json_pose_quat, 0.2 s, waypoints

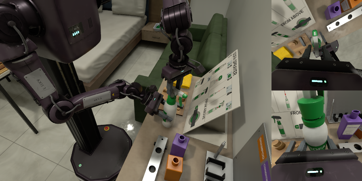R 508 53 921, 90 5 -42, 6 -100 0, 59. L 501 51 1074, 0 0 -100, -52 -86 0, 38. Base. Camera 590 -450 1522, -35 65 -67, 90 44 -4
{"right": {"position": [0.508, 0.053, 0.921], "rotation": [0.015, -0.844, -0.023, -0.536], "gripper": 0.059}, "left": {"position": [0.501, 0.051, 1.074], "rotation": [0.002, 0.963, -0.268, 0.001], "gripper": 0.038}, "base": [0.000, 0.000, 0.000]}

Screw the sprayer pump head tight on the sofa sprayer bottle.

{"right": {"position": [0.507, 0.053, 0.921], "rotation": [0.014, -0.844, -0.022, -0.536], "gripper": 0.049}, "left": {"position": [0.501, 0.051, 1.083], "rotation": [0.002, 0.963, -0.271, 0.001]}}
